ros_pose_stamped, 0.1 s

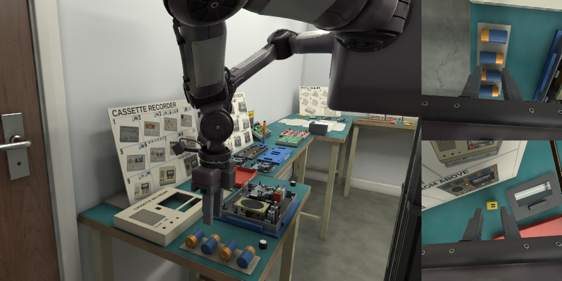R 555 -136 863, 27 -7 -96, -26 -96 0, 27. L 324 252 871, 0 0 -100, -1 -100 0, 30. Base. Camera 63 758 1183, 46 -86 -24, -88 -48 3
right_pose: {position: {x: 0.5554, y: -0.1364, z: 0.8626}, orientation: {x: 0.981, y: -0.132, z: 0.139, w: 0.018}}
right_gripper: {position: 0.0271}
left_pose: {position: {x: 0.3239, y: 0.2516, z: 0.8707}, orientation: {x: 1.000, y: -0.006, z: 0.002, w: 0.002}}
left_gripper: {position: 0.0303}
base: {forward: 0.0000, left: 0.0000, turn_left: 0.000}

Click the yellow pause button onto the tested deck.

right_pose: {position: {x: 0.5624, y: -0.1375, z: 0.8368}, orientation: {x: 0.982, y: -0.128, z: 0.138, w: 0.018}}
right_gripper: {position: 0.0341}
left_pose: {position: {x: 0.3242, y: 0.2515, z: 0.8706}, orientation: {x: 1.000, y: -0.006, z: 0.001, w: 0.002}}
